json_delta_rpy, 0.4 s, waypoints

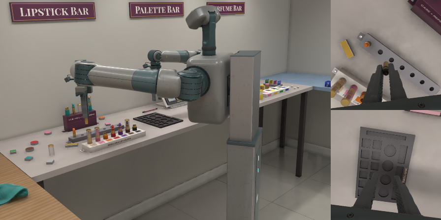R 484 -347 138, 0 0 -100, -43 -90 0, 36. L 712 70 127, 0 0 -100, 34 -94 0, 13. Base. Camera -384 1532 622, 38 -89 -26, -92 -39 -3

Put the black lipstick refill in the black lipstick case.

{"right": {"position": {"x": 0.1, "y": -0.2, "z": -0.1}, "rotation": {"roll": -0.1, "pitch": 0.0, "yaw": 0.0}}, "left": {"position": {"x": -147.3, "y": -98.8, "z": 16.5}, "rotation": {"roll": 0.1, "pitch": 0.3, "yaw": -0.1}, "grip": 0.00}, "base": {"forward": -0.1, "left": -0.2, "turn_left": 0.0}}
